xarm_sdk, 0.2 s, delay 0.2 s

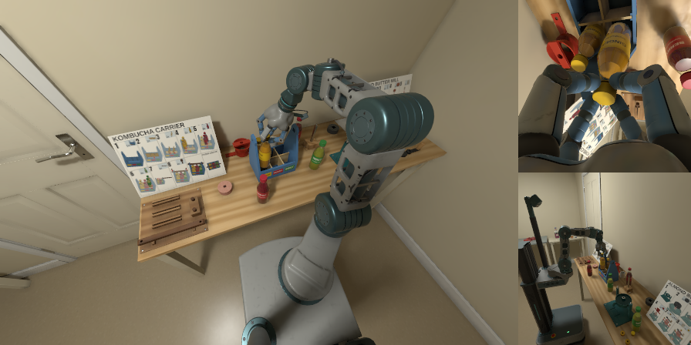R 544 15 258, 20 32 -93, -72 69 9, 22, tips 0 -20 155, 22 0 156, 0 21 156, -21 0 156. Base. Camera 14 149 732, 59 -11 -80, -19 -98 0
arm.set_servo_cartesian([543.5, 15.2, 257.9, 174.7, 21.6, -135.9])
arm.set_gripper_position(119)
arm.move_thumb(0.0, -20.2, 155.2)
arm.move_index(21.6, 0.0, 156.4)
arm.move_middle(0.0, 21.3, 156.1)
arm.move_ring(-21.5, 0.0, 156.0)
base.move(0.0, 0.0, 0.0)

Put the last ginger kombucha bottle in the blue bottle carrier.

arm.set_servo_cartesian([542.9, 16.1, 222.6, 174.4, 22.0, -136.0])
arm.set_gripper_position(42)
arm.move_thumb(0.0, 0.8, 143.2)
arm.move_index(-17.3, 0.0, 127.5)
arm.move_middle(2.0, -16.7, 128.1)
arm.move_ring(15.4, 0.0, 129.2)
